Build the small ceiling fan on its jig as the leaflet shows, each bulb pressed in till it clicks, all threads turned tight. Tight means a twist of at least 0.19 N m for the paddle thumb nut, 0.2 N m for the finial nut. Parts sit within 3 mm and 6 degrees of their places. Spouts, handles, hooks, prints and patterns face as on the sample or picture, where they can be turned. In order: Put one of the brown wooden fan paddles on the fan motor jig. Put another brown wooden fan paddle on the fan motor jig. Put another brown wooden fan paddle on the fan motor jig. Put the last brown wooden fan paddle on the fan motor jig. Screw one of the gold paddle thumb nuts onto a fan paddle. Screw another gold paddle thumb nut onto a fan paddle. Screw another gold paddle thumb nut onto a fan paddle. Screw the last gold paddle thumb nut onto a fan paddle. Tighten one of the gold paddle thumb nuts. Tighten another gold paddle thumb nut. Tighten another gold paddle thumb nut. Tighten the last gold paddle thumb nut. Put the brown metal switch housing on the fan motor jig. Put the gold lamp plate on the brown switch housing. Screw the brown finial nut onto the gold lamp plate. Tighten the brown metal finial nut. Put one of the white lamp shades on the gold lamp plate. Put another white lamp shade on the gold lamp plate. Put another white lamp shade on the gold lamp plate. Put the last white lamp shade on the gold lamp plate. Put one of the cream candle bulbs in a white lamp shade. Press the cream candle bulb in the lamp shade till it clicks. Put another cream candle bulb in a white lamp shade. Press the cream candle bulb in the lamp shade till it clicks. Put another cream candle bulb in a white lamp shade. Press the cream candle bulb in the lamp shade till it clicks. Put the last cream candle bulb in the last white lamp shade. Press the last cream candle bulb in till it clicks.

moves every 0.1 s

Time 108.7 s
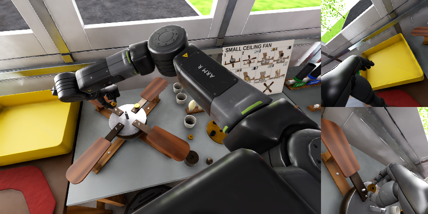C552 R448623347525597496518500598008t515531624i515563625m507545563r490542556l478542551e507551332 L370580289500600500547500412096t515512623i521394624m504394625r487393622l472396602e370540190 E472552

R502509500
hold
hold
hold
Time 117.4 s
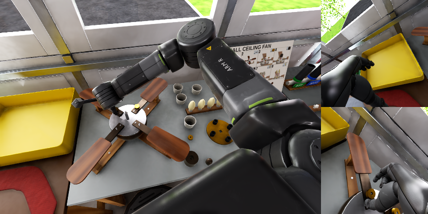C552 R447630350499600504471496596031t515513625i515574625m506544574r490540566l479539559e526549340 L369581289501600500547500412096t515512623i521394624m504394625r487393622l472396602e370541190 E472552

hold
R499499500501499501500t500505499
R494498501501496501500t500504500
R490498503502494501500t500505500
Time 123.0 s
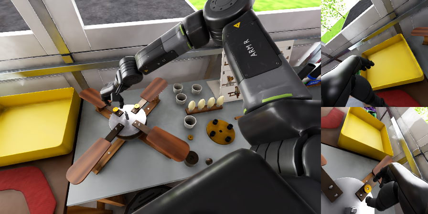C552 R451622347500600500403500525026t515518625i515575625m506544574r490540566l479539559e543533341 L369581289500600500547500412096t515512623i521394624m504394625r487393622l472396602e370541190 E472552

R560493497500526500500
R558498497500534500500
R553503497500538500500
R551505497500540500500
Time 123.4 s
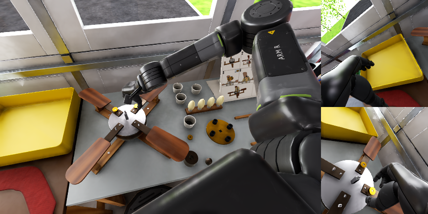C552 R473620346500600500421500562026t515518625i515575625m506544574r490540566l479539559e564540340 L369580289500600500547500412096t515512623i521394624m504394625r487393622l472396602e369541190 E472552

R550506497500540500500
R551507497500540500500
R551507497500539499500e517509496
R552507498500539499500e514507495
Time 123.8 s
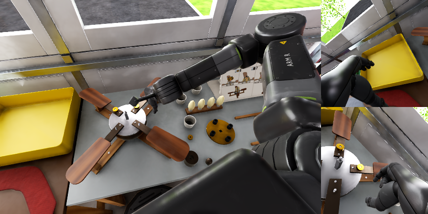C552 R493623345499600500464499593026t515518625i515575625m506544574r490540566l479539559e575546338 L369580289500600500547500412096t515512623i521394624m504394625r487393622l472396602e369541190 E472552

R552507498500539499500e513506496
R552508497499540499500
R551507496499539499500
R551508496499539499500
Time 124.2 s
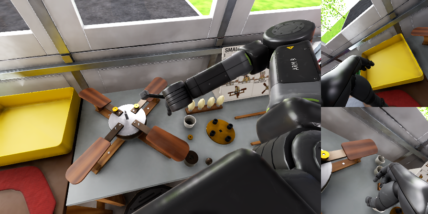C552 R512625344499600500516500599026t515518625i515575625m506544574r490540566l479539559e581548336 L369580289500600500547500412096t515512623i521394624m504394625r487393622l472396602e369541190 E472552

R552508496500540499500
R552508495500540499500
R551507492499539499500
R550507489499539499500
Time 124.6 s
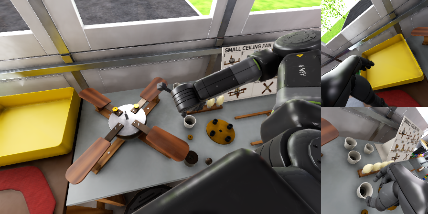C552 R533628342499600501564500577026t515518625i515575625m506544574r490540566l479539559e589552332 L369580289500600500547500412096t515512623i521394624m504394625r487393622l472396602e369541190 E472552

R549507485499539500500
R547507481500539500500e523504483
R545507476500539499500e523501483
R542506472500539499500
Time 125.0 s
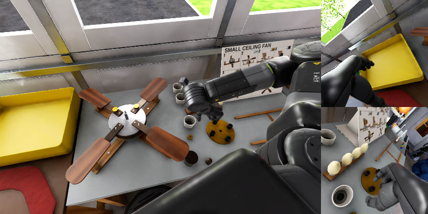C552 R551631335499600501594500534026t515518625i515575625m506544574r490540566l479539559e598554325 L369580289500600500547500412096t515512623i521394624m504394625r487393622l472396602e369541190 E472552

R539506469499539500500
R537506466499539500500
R535506463500539500500
R533507461500539500500
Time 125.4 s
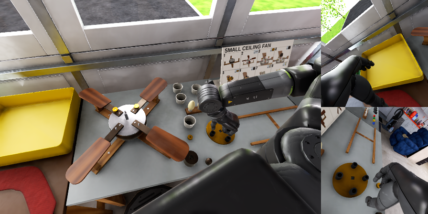C552 R566634322500600500598500481026t515518625i515575625m506544574r490540566l479539559e609555315 L369580289500600500547500412096t515512623i521394624m504394625r487393622l472396602e369541190 E472552

R533510459500536500500
R533514459499531500500
R528521464499520500500
R520526474500511500500
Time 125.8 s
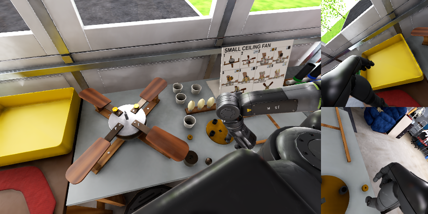C552 R578639307500600500582501443026t515518625i515575625m506544574r490540566l479539559e618554301 L369580289500600500547500412096t515512623i521394624m504394625r487393622l472396602e369541190 E472552

R511528486
R504523496
R500514501
hold
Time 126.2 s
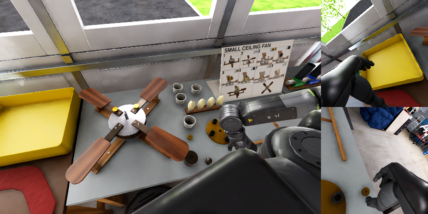C552 R581649303500600501580501440026t515518625i515575625m506544574r490540566l479539559e617555302 L369580289500600500547500412096t515512623i521394624m504394625r487393622l472396602e369541190 E472552

hold
R499499500
hold
R499503500499499500500
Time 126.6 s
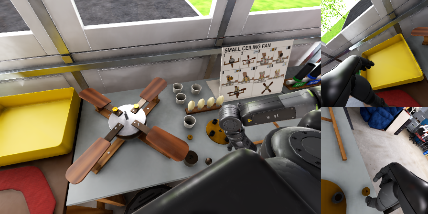C552 R581649303500600501580501440026t515518625i515575625m506544574r490540566l479539559e617555303 L369580289500600500547500412096t515512623i521394624m504394625r487393622l472396602e369541190 E472552

R499510500499498500500
R499516500500498500500
R500517500
R500514500500499500500
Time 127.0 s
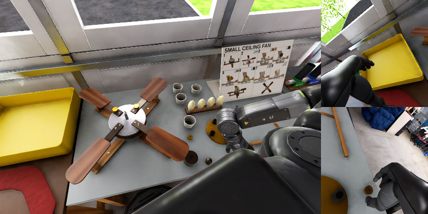C552 R581654303500600500581500442026t515518625i515575625m506544574r490540566l479539559e615557306 L369580289500600500547500412096t515512623i521394624m504394625r487393622l472396602e369541190 E472552

R500511500
R500507500
hold
hold
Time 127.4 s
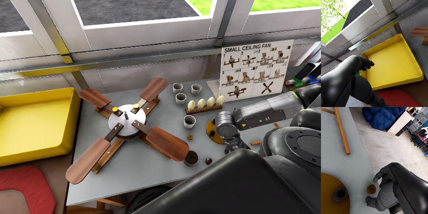C552 R581657303500600500582500442026t515518625i515575625m506544574r490540566l479539559e613558308 L369580289500600500547500412096t515512623i521394624m504394625r487393622l472396602e369541190 E472552

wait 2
R499500501
R498500501
R498500501
hold
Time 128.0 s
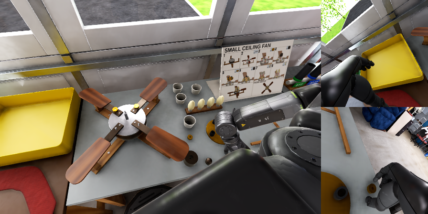C552 R580657303500600500582500442026t515518625i515575625m506544574r490540566l479539559e613558309 L369580289500600500547500412096t515512623i521394624m504394625r487393622l472396602e369541190 E472552

hold
Rt500504500i500498500
Rt500509500i500493500
Rt500512500i500489500
Rt500505500i500489500
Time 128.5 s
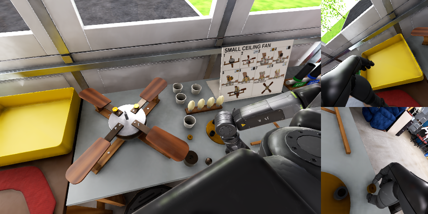C552 R580657303500600500582500442013t515528625i515567625m506544574r490540566l479539559e613558309 L369580289500600500547500412096t515512623i521394624m504394625r487393622l472396602e369541190 E472552

Rt500505500i500496500
Rt500500499
Rt501509497i501494498m500500499r500500499l500500499
Rt501516495i502485495m500500497r500500497l500500497
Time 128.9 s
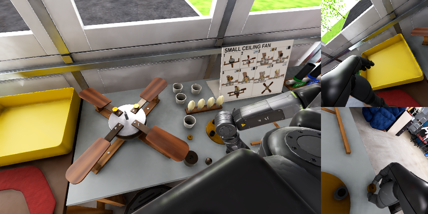C552 R580657303500600500582500442010t516530624i516565625m506544574r490540566l479539559e613558309 L369580289500600500547500412096t515512623i521394624m504394625r487393622l472396602e369541190 E472552

R500497500t502520494i503480493
R500487500m500500497r500500497l501500497
R498473502500499500500m500500497r500500497l501501498
R494459508500497500500t501519494m500500497r500500497l501501498
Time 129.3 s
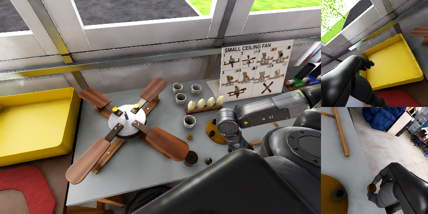C552 R580651303500600500582500443008t516531624i516564625m506544570r490540562l479540555e615556306 L369580289500600500547500412096t515512623i521394624m504394625r487393622l472396602e369541190 E472552

R488452516500493500500m500500497r500500497l500500498
R478457530500483500500m500500497r500500497l500500498
R469468542500474499500
R461480551500468499500m500500497r500501497l500501498
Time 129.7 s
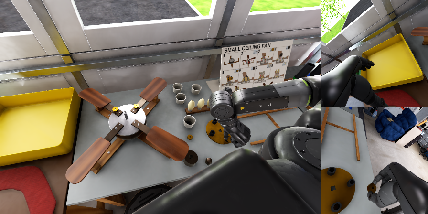C552 R571636316500600500594500465008t516531624i516564625m506544567r491540559l479540553e614555307 L369580290500600500547500412096t515512623i521394624m504394625r487393622l472396602e369541191 E472552

R456486552500466499500
R450489546500465500500m500500497
R445489536500466500500r499501499l500501499e455501542
R441489524501468500500
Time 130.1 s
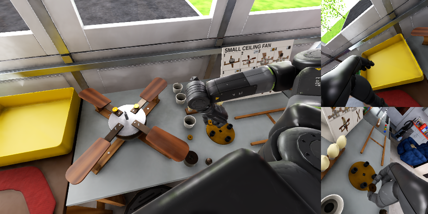C552 R551632332500600499599500511008t516531624i516564625m506544564r490541557l478541551e600557323 L369580289500600500547500412096t515512623i521394624m504394625r487393622l472396602e369541190 E472552

R439489514501472500500e446490539
R437490505500481501500m500501499r500502499e436481537
R435489500500491501500e427473534
R434488496500497500500e420475526
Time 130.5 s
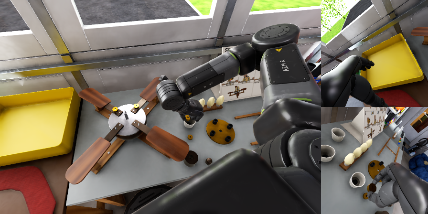C552 R526628334500600500594500533009t516531624i516564625m506545563r490543556l478542551e575551338 L369580289500600500547500412096t515512623i521394624m504394625r487393622l472396602e369541190 E472552

R434488493e421476517 Le501496499
R433489492e422479509
R434490492e426482500 Le499505500
R434488492e431482495
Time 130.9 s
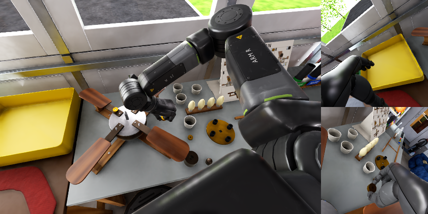C552 R500624331501600500594499534009t516531624i516564625m506545563r490543556l478542551e544543343 L369580290500600500547500412096t515512623i521394624m504394625r487393622l472396602e370540190 E472552

R437492493e437494491
R444495493500500501500e449501490
R454499494
R471508496
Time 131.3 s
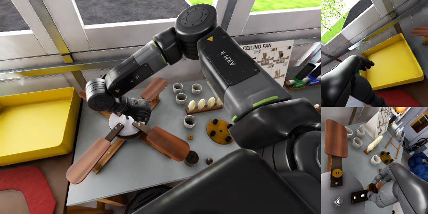C552 R479622329501600500594500533009t516531624i516564625m506545563r490543556l478542551e523541339 L369580289500600500547500412096t515512623i521394624m504394625r487393622l472396602e370541190 E472552

R485512499
R497511500
hold
hold
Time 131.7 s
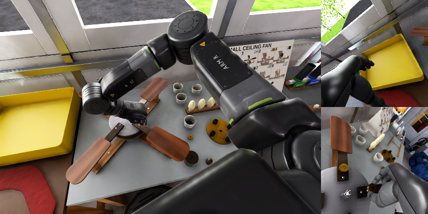C552 R477626328500600500594500534009t516531624i516564625m506545563r490543556l478542551e519545338 L369580289500600500547500412096t515512623i521394624m504394625r487393622l472396602e370541190 E472552

hold
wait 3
R502499499
hold
hold
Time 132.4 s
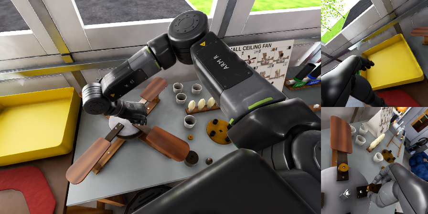C552 R477626328500600500594500534009t516531624i516564625m506545563r490543556l478542551e519544338 L369580289500600500547500412096t515512623i521394624m504394625r487393622l472396602e370541190 E472552

hold
R502499499501500500500
R502500498502500500500
R502501497503500500500
R501502498
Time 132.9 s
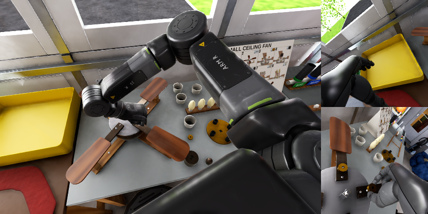C552 R477626328500600503594499534009t516531624i516564625m506545563r490543556l478542551e518544338 L369580289500600500547500412096t515512623i521394624m504394625r487393622l472396602e370541190 E472552

R501502499
R502502500
R502503500
R502503500
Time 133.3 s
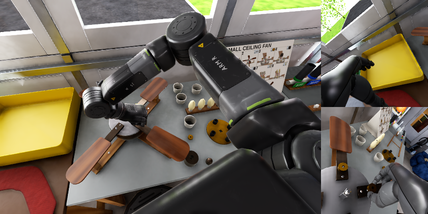C552 R477628328500600503594499534009t516531624i516564625m506545563r490543556l478542551e518545338 L369580289500600500547500412096t515512623i521394624m504394625r487393622l472396602e370541190 E472552

R501503500
R501502499
R501502499
R502502499
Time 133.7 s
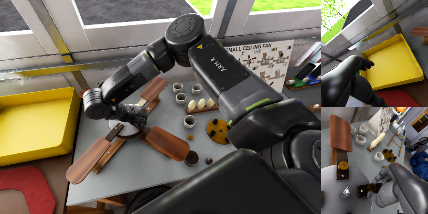C552 R477629328500600503594499534009t516531624i516564625m506545563r490543556l478542551e518546337 L369580289500600500547500412096t515512623i521394624m504394625r487393622l472396602e370541190 E472552

R502502500
hold
hold
hold
R501499500500507500500
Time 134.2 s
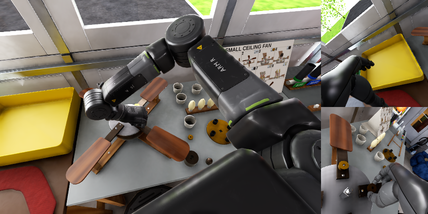C552 R477629328500600503594499534009t515531624i516564625m506545563r490543556l478542551e518547337 L369580289500600500547500412096t515512623i521394624m504394625r487393622l472396602e370541190 E472552

R501499500500515500500
R501500500500527500500
R501500500500538501500
R501499500500548501500
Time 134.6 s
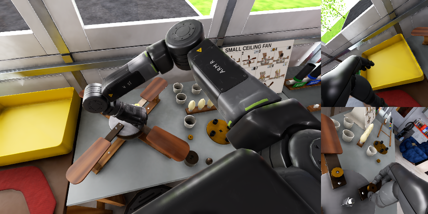C552 R477630328501600503600499502009t514531624i516564625m506545563r490543556l478542551e518550338 L369580289500600500547500412096t515512623i521394624m504394625r487393622l472396602e370541190 E472552

R501499500500553501500
R501500500499548500500
R501499500499540500500
R501499500500523500500
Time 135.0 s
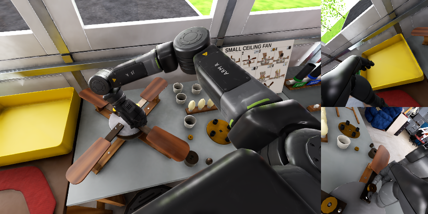C552 R477629328502600501581499441009t514531624i516564625m506545563r490543556l478542551e524554339 L369580289500600500547500412096t515512623i521394624m504394625r487393622l472396602e370541190 E472552

hold
hold
R501499499500500501500
hold
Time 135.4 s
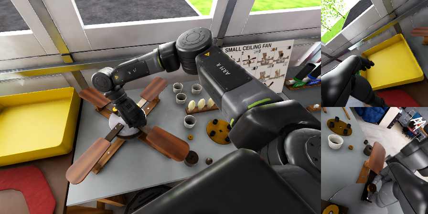C552 R477629328502600501576499435009t514531624i516564625m506545563r490543556l478542551e525555340 L369580289500600500547500412096t515512623i521394624m504394625r487393622l472396602e370541190 E472552

hold
R511498498499496498500t501510497i501490497e502496501
R520496497497492497500t499500500i500499500e506494502
R524496496496489495500t500501500i500502501
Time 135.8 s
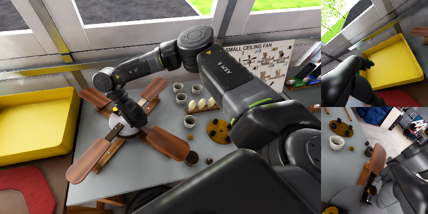C552 R480629328503600500578497438014t512524625i516559623m506545562r490543556l478542551e527553340 L369580289501600500547500412096t515512623i521394624m504394625r487393622l472396602e370541190 E472552

R523497495496489495500t502505499i499507501
R519499492496489495500t502510498i500505500
R515499489496489495500t499512498i500504500
R507499487497489496500t496503498i500508500m500499504r500498504l500500502
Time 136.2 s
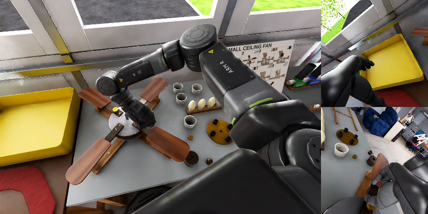C552 R486628325510599496586490450017t519524624i516566625m506545562r490543556l478542551e527553340 L370580289500600500547500412096t515512623i521394624m504394625r487393622l472396602e369541189 E472552

R501499488498489498500t495496499i500507501m500498507r500499503l500499503
R495500493499489500500t498494500m500499508r500498507l501497504e486493496
R491500497499489500500t499494501i500502501m500500506r500500504l501498505e481488494
R488500502499489500500t498492501m500500505r500500504l500500503
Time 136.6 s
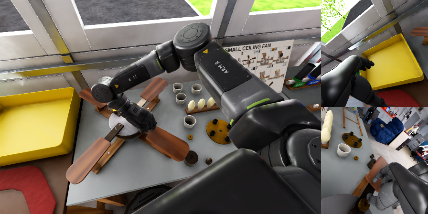C552 R485628323512599496592487463017t515527623i516573626m506544571r490541562l479539556e522551339 L369580289500600500547500412096t515512623i521394624m504394625r487393622l472396602e369541190 E472552

R486500506499489500500t499490502r500500502l500500503
R488500511500490501500t500486502i500501500r500500502
R491500514501490500500t503485502
R498500516501490500500t505488501r500499501l500500501
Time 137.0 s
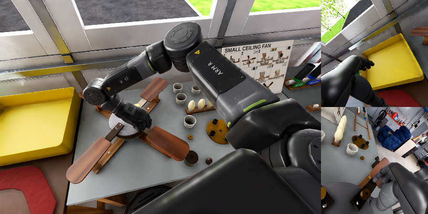C552 R480628326512599497596487477027t510517624i516574626m506543574r490541564l479539558e517550338 L369580290500600500547500412096t515512623i521394624m504394625r487393622l472396602e370541191 E472552

R503500515500489500500t506494501r500499501
R509499511500489500500t502502500r500499501
R513499507500490500500t500506500
R515498503500490500500t499507499
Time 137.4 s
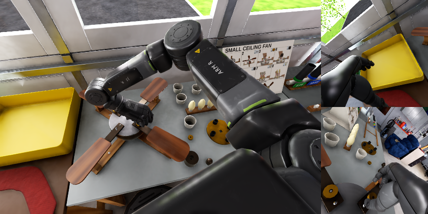C552 R483629330513599499599487491032t516512625i516575626m506543574r490540566l478539559e518549337 L370580289500600500547500412096t515512623i521394624m504394625r487393622l472396602e370541190 E472552

R516499499500490500500t499508499
R515499495500489499500t498511499
R512500491500489499500t495512499
R505499489500489499500t493511499
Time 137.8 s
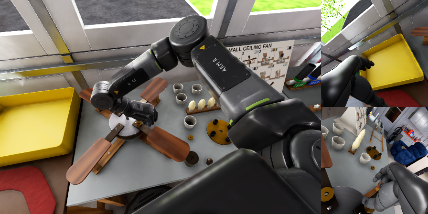C552 R487629330513599501599487504028t523516625i516575626m506543574r490540566l478539559e521547338 L370580289500600500547500412096t515512623i521394624m504394625r487393622l472396602e370541189 E472552

R499499488499489500500t489509499
R491499490499489500500t490502499
R487500494500489500500t493498500
R486501499500489501500t497496500
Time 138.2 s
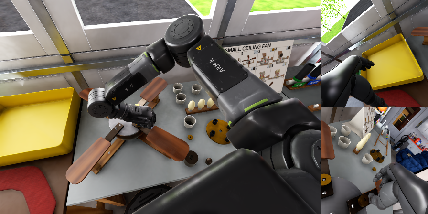C552 R485628327514599503597486519015t511529622i516575626m506543574r490540566l478539559e516547337 L369580289500600500547500412096t515512623i521394624m504394625r487393622l472396602e369541190 E472552

R487501503500489503500t500492501
R490501508499489504500t502490502
R493500512499490504500t505489502
R499500515499490503500t508491502
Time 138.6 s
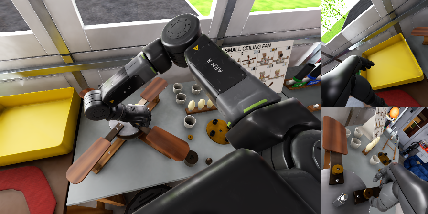C552 R480629329509600503594490533025t506519624i516575626m506543574r490540566l478539559e515546337 L369580290500600500547500412096t515512623i521394624m504394625r487393622l472396602e370541191 E472552

R504500515499490503500t510496501
R510500514499490503500t510500501
R514500512499490504500t508505500
R516500508499490503500t505508500
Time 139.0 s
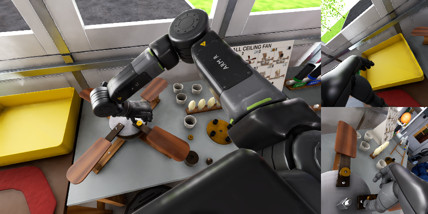C552 R482629334505600502589495546035t518509625i516575626m506543574r490540566l478539559e521544339 L370581290500600500547500412096t515512623i521394624m504394625r487393622l472396602e370541190 E472552

R516501502499490503500t501511500
R513500497498490502500t497512499
R509500492498489502500t494510499
R502500489498489502500t492505499
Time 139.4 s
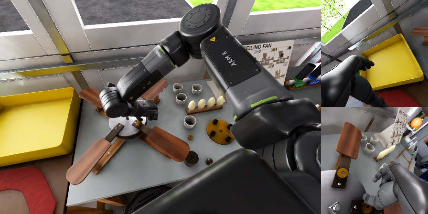C552 R486629334501600501582499558021t523523624i516575626m506543574r490540566l478539559e527542340 L369580289500600500547500412096t515512623i521394624m504394625r487393622l472396602e370541190 E472552

R496501487499489501500t490501500
R491500488499489500500t491496501
R487500491500489500500t491490501
R485500495500489500500t495485502
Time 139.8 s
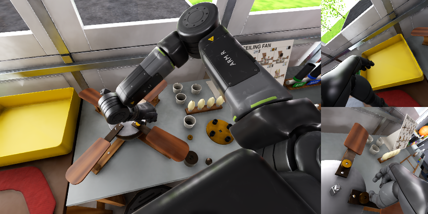C552 R483629331501600500572500569011t511533622i516575626m506543574r490540566l478539559e524541339 L369580289500600500547500412096t515512623i521394624m504394625r487393622l472396602e369541190 E472552

R485500499500490501500t500482503
R490500502500493501500t504482503
Rt508488502
Rt506497500
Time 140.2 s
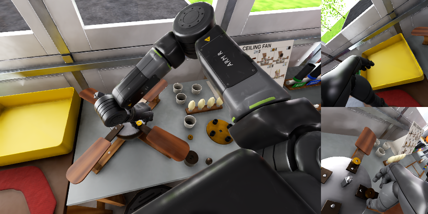C552 R479630331500600500565500576030t511514625i516575626m506543574r490540566l478539559e522541339 L369581289500600500547500412096t515512623i521394624m504394625r487393622l472396602e370541190 E472552

R502500500t504504500
Rt502506500
R500499501500499500500t501505500
R498499506500497500500t500505500
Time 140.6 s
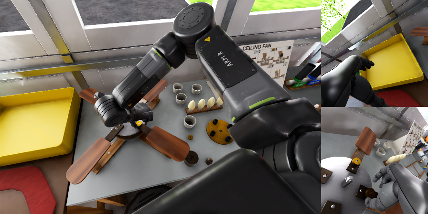C552 R479630331500600500565500576029t515516625i516575626m506543574r490540566l478539559e522541339 L369580290500600500547500412096t515512623i521394624m504394625r487393622l472396602e370541190 E472552

R499499511500494500500t500505499
R502499514500494500500t501506499
R507499514500494500500t501507499
R510499513501494500500t500510499
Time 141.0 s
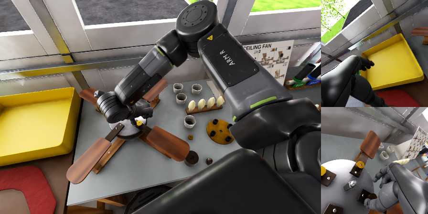C552 R479630335500600500559500581032t517512625i516575626m506543574r490540566l478539559e525540339 L369581290500600500547500412096t515512623i521394624m504394625r487393622l472396602e370541190 E472552

R513499510501493500500t498512499
R515499504500493500500t495513498
R514500497499493500500t493509499
R509500491500493500500t493503499
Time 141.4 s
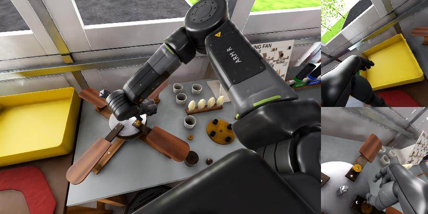C552 R483630337500600500552500586019t516525623i516575626m506543574r490540566l478539559e530538340 L370580289500600500547500412096t515512623i521394624m504394625r487393622l472396602e370541190 E472552

R503499489500493500500t498497501
R498499487500493500500t500494501
R494499488500493500500t502492501
R490500489500493500500t502489502
